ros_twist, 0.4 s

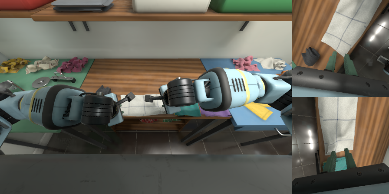R 458 -86 864, 44 6 -90, 85 28 44, 25. L 420 123 860, 48 -1 -88, -84 -31 -45, 23. Base. Head 0 54. Camera 198 0 1269, 58 0 -81, 0 -100 0

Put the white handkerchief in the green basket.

right_twist: {linear: {x: 0.062, y: 0.028, z: 0.010}, angular: {x: -0.33, y: 0.21, z: 0.50}}
right_gripper: {position: 0.031}
left_twist: {linear: {x: 0.016, y: -0.022, z: 0.003}, angular: {x: -0.17, y: 0.18, z: 0.41}}
left_gripper: {position: 0.030}
cmd_vel: {linear: {x: 0.000, y: 0.000}, angular: {z: 0.000}}
head: {pan: 0.00, tilt: 0.00}
